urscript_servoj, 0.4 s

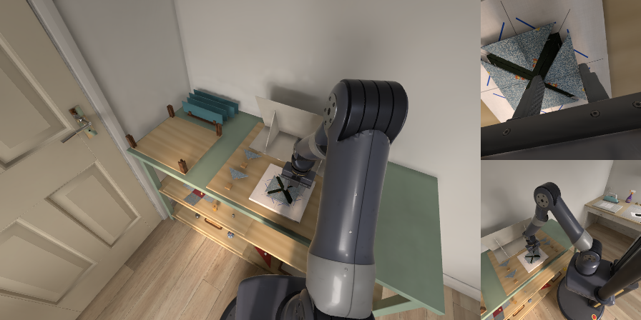R joints 0 48 93 0 40 24, 497 -3 49, -1 0 -100, -41 -91 1, 49. Torso joints 528. Base. Head 5 49. Camera 19 161 752, 66 6 -75, 9 -100 0
servoj([0.0064, 0.8303, 1.6217, -0.0048, 0.6997, 0.4185])
rq_move(141)
set_torso([0.528])
set_base([0.000, 0.000, 0.0000])
set_head([0.0945, 0.8493])

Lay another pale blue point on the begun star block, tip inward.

servoj([0.0050, 0.8601, 1.6188, -0.0050, 0.6734, 0.4198])
rq_move(148)
set_base([0.000, 0.000, 0.0002])
set_head([0.0931, 0.8490])
